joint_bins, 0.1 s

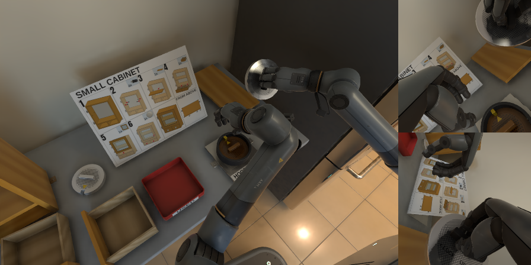R joints 10 39 -9 121 57 -43 -56, 627 -188 229, 79 7 -61, 20 91 36, 7, tips 18 35 123, 25 59 125, 6 58 125, -13 56 120. L joints 30 6 -46 107 -14 -98 57, 548 -22 171, 16 3 -99, -98 -11 -16, 28, tips 17 -24 124, 26 -69 125, 6 -69 125, -15 -69 121. Torso joints 670. Base. Camera 194 233 745, 53 -21 -82, -38 -92 -1

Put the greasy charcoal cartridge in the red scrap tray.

126 125 129 128 123 132 129 0 128 128 128 128 128 128 128 128 128 128 128 128 135 127 124 119 140 122 141 75 128 128 128 128 128 128 128 128 128 128 128 128 128 128 128 128
